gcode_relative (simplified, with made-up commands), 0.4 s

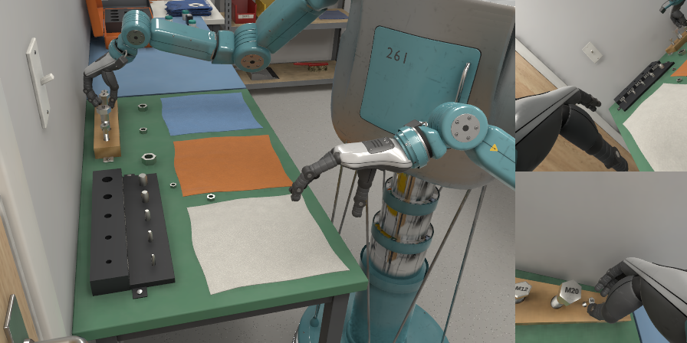R 337 -714 900, 0 0 -100, 43 -90 0, 25, tips 15 27 124, 21 67 125, 4 67 125. L 407 10 983, 32 -27 -91, -69 59 -42, 96, tips 15 12 123, 21 -106 124, 4 -106 125. Base. Camera 971 323 1430, -66 -54 -53, -65 76 4

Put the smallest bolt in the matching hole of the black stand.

T1 G91 G1 X0.1 Y0.3 Z-7.3 A0.5 B-0.2 C0.0 S24.9
